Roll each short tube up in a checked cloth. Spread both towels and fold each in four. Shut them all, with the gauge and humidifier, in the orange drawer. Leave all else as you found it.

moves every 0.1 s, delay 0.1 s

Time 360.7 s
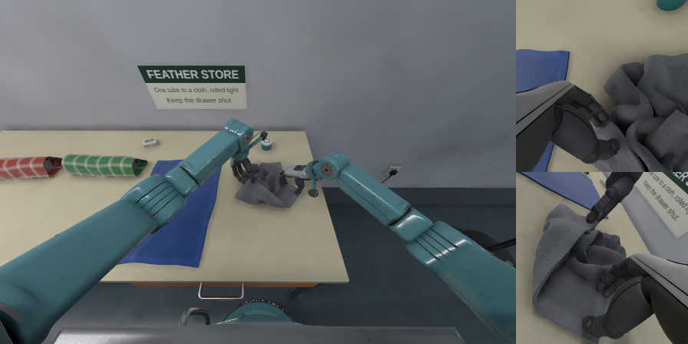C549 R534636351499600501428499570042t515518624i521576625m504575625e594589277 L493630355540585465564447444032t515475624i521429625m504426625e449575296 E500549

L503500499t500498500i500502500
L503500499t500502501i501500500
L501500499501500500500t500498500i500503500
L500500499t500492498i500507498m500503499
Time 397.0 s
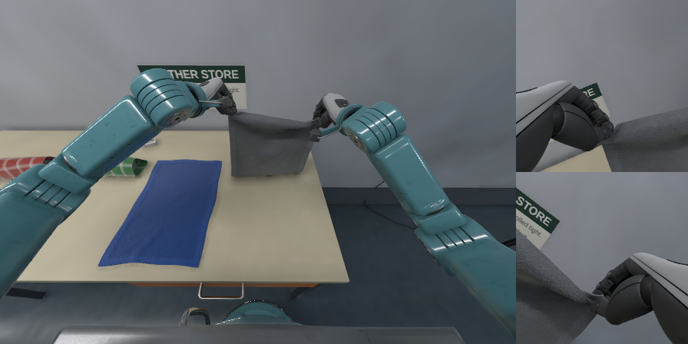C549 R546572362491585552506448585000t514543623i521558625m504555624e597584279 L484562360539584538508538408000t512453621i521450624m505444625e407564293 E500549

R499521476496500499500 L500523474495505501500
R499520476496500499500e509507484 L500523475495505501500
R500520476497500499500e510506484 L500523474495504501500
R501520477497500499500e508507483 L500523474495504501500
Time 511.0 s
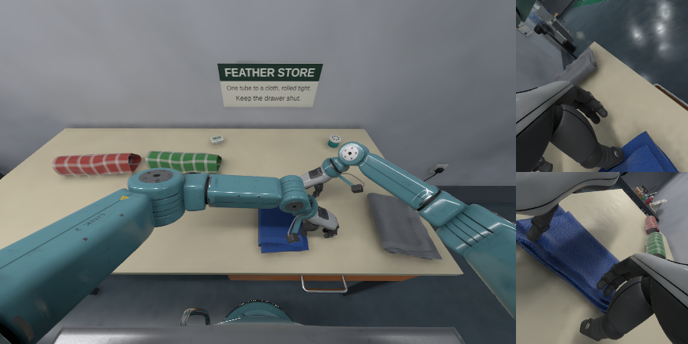C549 R544631337500600500400500501052t515513625i521580626m504581626e604577280 L548632304499600500400499500051t515486624i522420625m504420625e454571298 E500549

R507490500 L507489500
R506486500 L506485500
R504485500e506490501 L504485499
R502490500 L502490500
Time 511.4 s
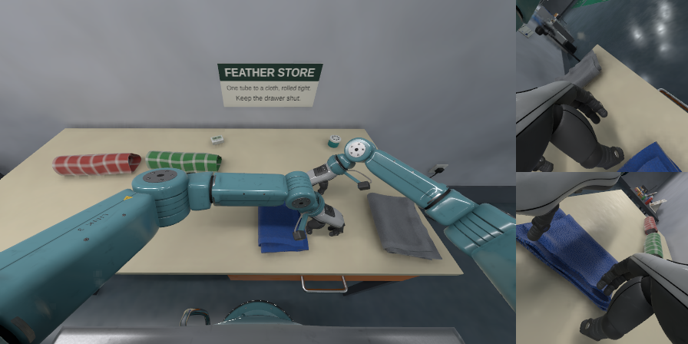C549 R547627337500600500400500501052t515513625i521580626m504581626e606575279 L550628304499600500400499500051t515486624i522420625m504420625e456570298 E500549

hold
hold
hold
R500491505501502500500t501498500i500502500m500501500 L493491505500497499500
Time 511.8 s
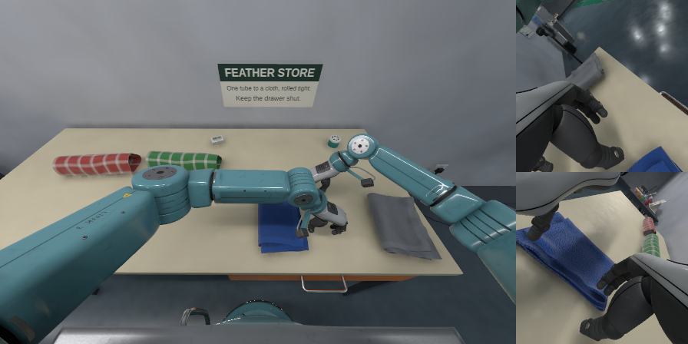C549 R548625337500600500400500501052t515513625i521580626m504581626e607573280 L551625304499600500400499500051t515486624i522420625m504420625e456569298 E500549

R501481510502505500500m500502500 L485481510500494497500
R503473516503508499500t500495500i500504500m500504500 L476473516500490496500
R504471518504510499500t500498500i500502500m500502500 L471469519501487496500
R505473520504511499500t500496500i500503500m500503500 L468471520503486495500
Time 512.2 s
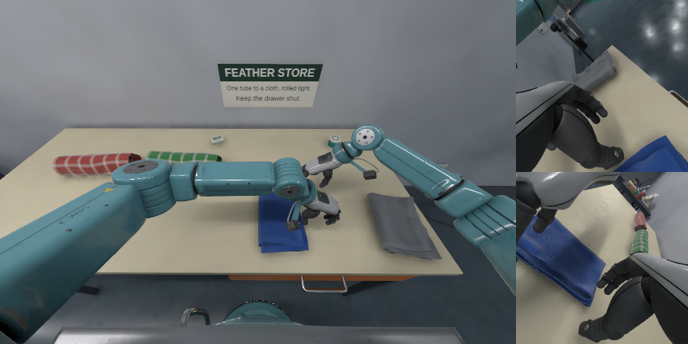C549 R548616342501600503400500509058t515510625i521583626m504584626e608571281 L544617309504600501401504489051t515486624i522420625m504420625e448567300 E500549

R506479520504512499500i500503500m500503500 L466476520505485494500
R506482519503512498500 L465479520506484493500
R507483518503511498500t500498500i500502500m500502500 L465480519506484494500
R508484519503511498500 L466481519506484494500
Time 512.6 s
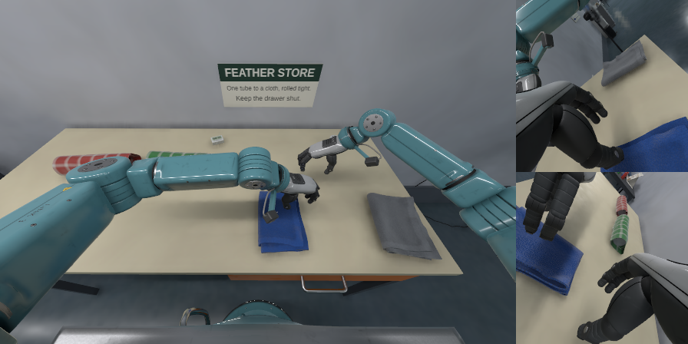C549 R551607351504600508404502526064t515507625i521586626m504586626e609567283 L530606318512599510407514467051t515486624i522420625m504420625e431565301 E500549

R510485519503511498500t500498500i500502500m500502500 L466482519506485494500t500499500i500501500m500501500
R511486518503511498500 L464482519506485494500
R512486518504512498500t500498500i500502500m500502500 L464483519506484493500
R513487518504512498500 L464484519507484493500e470502486
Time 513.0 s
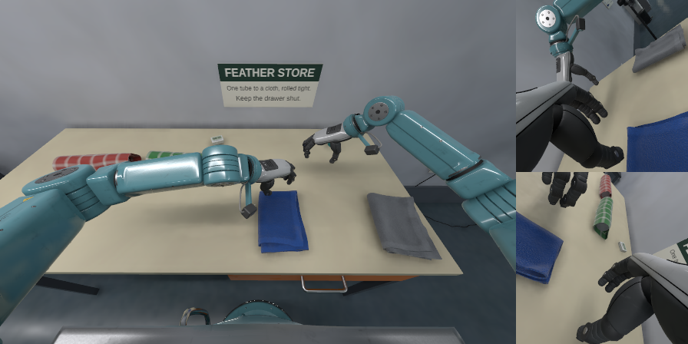C549 R556601359508599511409503542068t515506625i521588626m504588626e609563284 L515598326518596522418527449050t515486624i522421625m504421625e416567296 E500549

R514487518503511498500t500498500m500502500 L464485519507484494500
R515488518503511498500i500501500 L464485520507484494500
R516489518503511498500t500498500i500502500 L463487519506484494500
R517491517503512498500 L462488519506484494500
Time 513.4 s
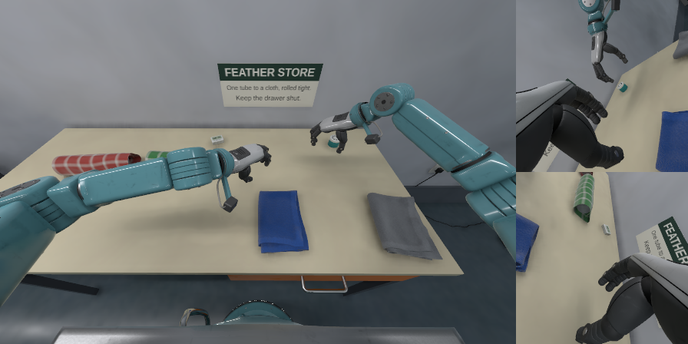C549 R562595367513598514418503557071t515504625i521590626m504590626e609560286 L499591335520591536436540435049t515485624i522421625m504421625e404567289 E500549

R518492517503512498500t500498500m500501500 L462489519507484494500t500499500
R519493516503511497500 L462491519507484494500m500501500
R520494516504511497500i500502500m500502500 L461493519507484494500
R521495516504511498500e501492502 L461494519507484494500i500501500e484502482
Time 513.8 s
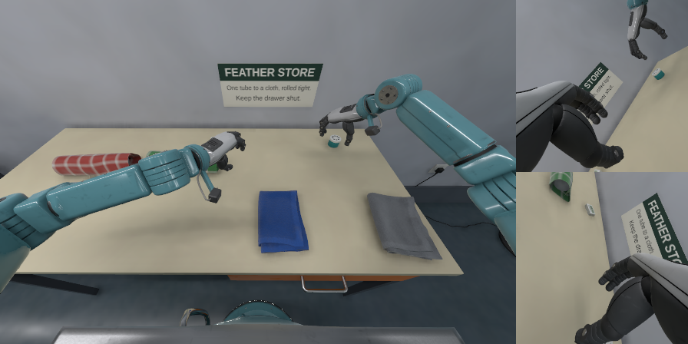C549 R570592374519597515429503570074t515502625i521591626m504591626e608558287 L483586343518585549456551426048t515485624i522421625m504421625e395570281 E500549

R522495516503511498500t500499500m500502500 L461495518506485494500e486501483
R521497514503510498500 L464497517506486494500e488502484
R518499512503509498500t500499500 L468499515505487495500
R514499509502507499500 L476499511504490496500m500501500
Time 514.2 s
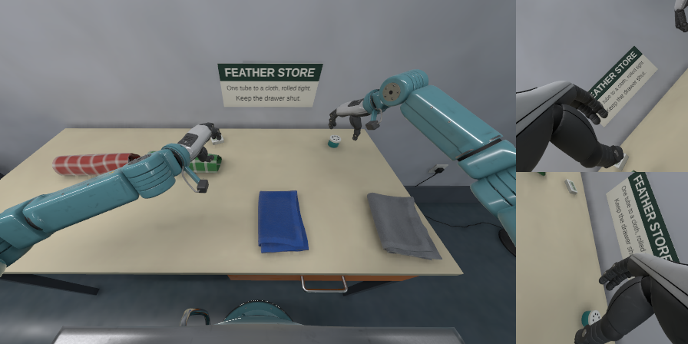C549 R579590380524596517440501580077t515501625i521593626m504593626e608556288 L467584351514579560478561424048t515485624i522422625m504422625e389571274 E500549

R510500506501505499500 L483500508503493498500
R505500503 L492500504502497499500
hold
L500500500
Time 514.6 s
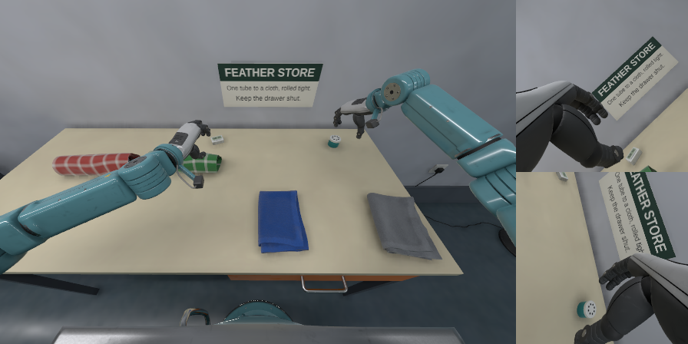C549 R583590382526595516445501584077t515501625i521593626m504593626e607555289 L460584354512576564486565425047t515485624i522422625m504422625e387572270 E500549

hold
R500501500 L500501500
R500505500e499510500 L500505501e504514498
R500513500e498522502 L501513501e508532495
R500522501e498531503 L501522501499500500500e511545493
R501527501e499534502 L500526501e512548492
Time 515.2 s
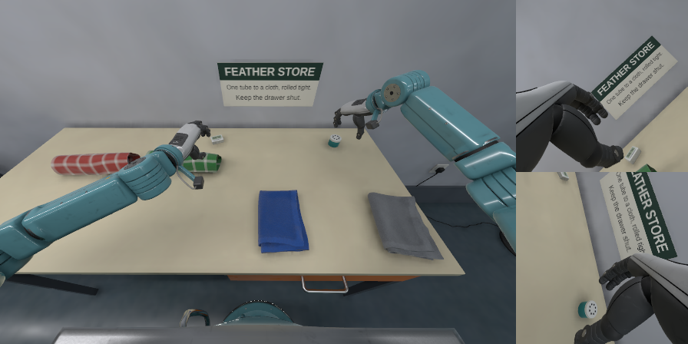C549 R583591382526595516445500584077t515501625i521593626m504593626e607557288 L461585354512576563486564425047t515485624i522422625m504422625e389576269 E500549

R500527500e499534502 L500527500e512546492
R500523500e500530503 L500523500e510540495
R500521500e501528503 L500521500e509536497
R500520500e502526503 L500519500e508534498
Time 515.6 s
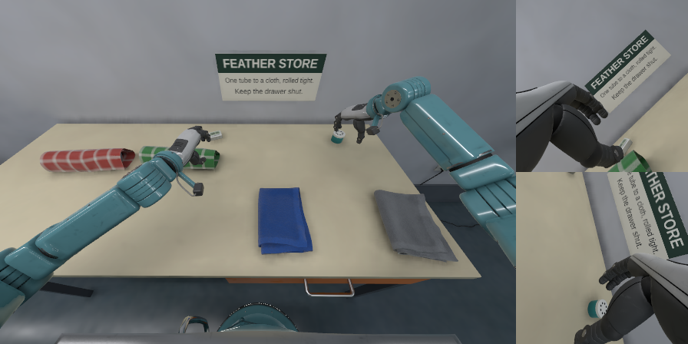C549 R583592379526595517445500584077t515501625i521593626m504593626e607562286 L461586350512577563486564424047t515485624i522422625m504422625e393586262 E500549

R500520500e501527503 L500520500e509535497
R500519500e501527503 L500520500e511537496
R500517499e501527503 L500517499e514538496
R500510499e501524504 L500511499e514535499
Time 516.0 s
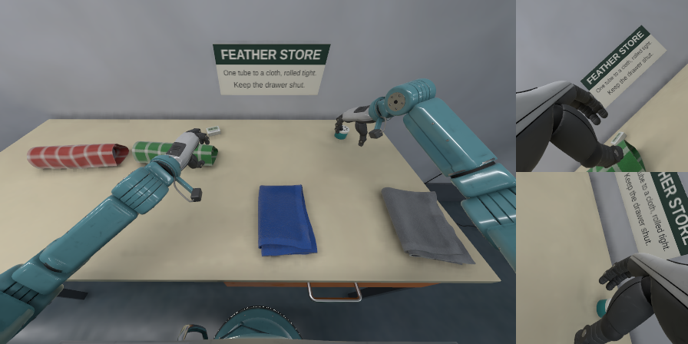C549 R583592375526595516445500584077t515501625i521593626m504593626e607565283 L461586347511577563486564424047t515485624i522422625m504422625e397592257 E500549

R500503499e500514503 L500504499e513524499
R500499500
hold
L500501500
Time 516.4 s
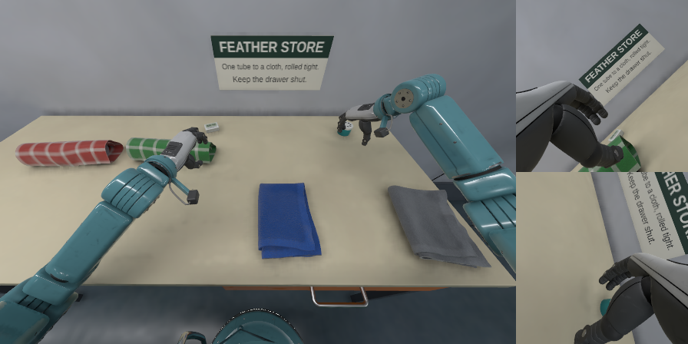C549 R583589372526595517445500584077t515501625i521593626m504593626e608566281 L461583344512577563486564425047t515485624i522422625m504422625e402597254 E500549

hold
B500499501
B500492506
L500500500 B501479514
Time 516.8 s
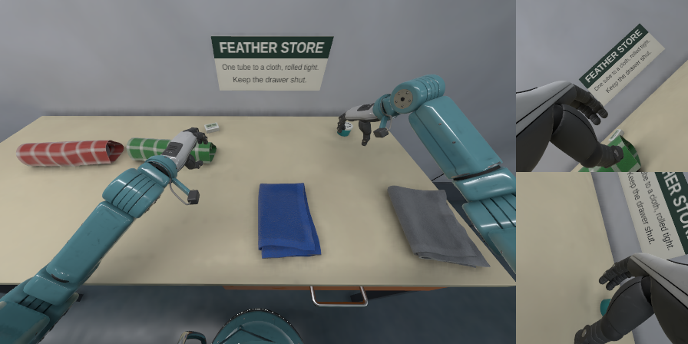C549 R583589372526595516445501584077t515501625i521593626m504593626e608566282 L461583344511577563486564425047t515485624i522422625m504422625e402597254 E500549

B502466523
B503455530
B504446536
B505441540
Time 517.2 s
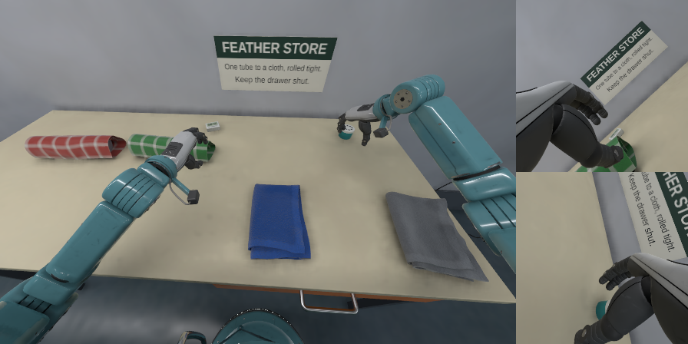C549 R583589372526595516445501584077t515501625i521593626m504593626e608566282 L461583344512577563486564425047t515485624i522422625m504422625e402597254 E500549

B505440541
B505442540
B504448536
B504456531
